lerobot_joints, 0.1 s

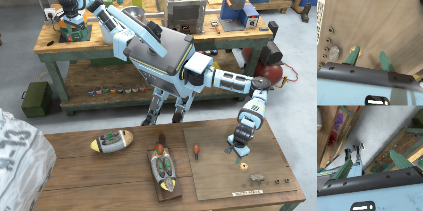R joints 36 130 29 98 -40 114 -153, 308 -392 444, 0 0 -100, 0 -100 0, 110. L joints 109 107 -84 106 92 -88 -32, 302 615 75, 0 0 -100, -51 -86 0, 58. Torso joints 400. Base. Camera 1078 695 1221, -55 -39 -74, -56 83 -1
{"right_j1.pos": 35.8, "right_j2.pos": 129.7, "right_j3.pos": 29.1, "right_j4.pos": 98.2, "right_j5.pos": -40.3, "right_j6.pos": 113.9, "right_j7.pos": -153.0, "right_grip.pos": 100, "left_j1.pos": 109.4, "left_j2.pos": 107.2, "left_j3.pos": -84.3, "left_j4.pos": 105.8, "left_j5.pos": 92.0, "left_j6.pos": -87.7, "left_j7.pos": -31.9, "left_grip.pos": 53, "t1.pos": 400.5, "forward.pos": 0.0, "left.pos": 0.0, "turn_left.pos": 0.0}

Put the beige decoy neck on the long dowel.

{"right_j1.pos": 35.8, "right_j2.pos": 129.6, "right_j3.pos": 29.0, "right_j4.pos": 98.2, "right_j5.pos": -40.4, "right_j6.pos": 113.9, "right_j7.pos": -153.0, "right_grip.pos": 100, "left_j1.pos": 110.6, "left_j2.pos": 107.2, "left_j3.pos": -87.5, "left_j4.pos": 97.7, "left_j5.pos": 91.3, "left_j6.pos": -85.5, "left_j7.pos": -39.6, "left_grip.pos": 53, "t1.pos": 400.6, "forward.pos": 0.0, "left.pos": -0.3, "turn_left.pos": 0.0}
